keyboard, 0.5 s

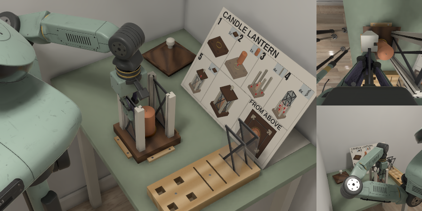R -72 910 863, 0 100 0, 85 0 53, 2. Base. Camera 1855, 0 72 70, 100 0 0

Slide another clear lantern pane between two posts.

> z23
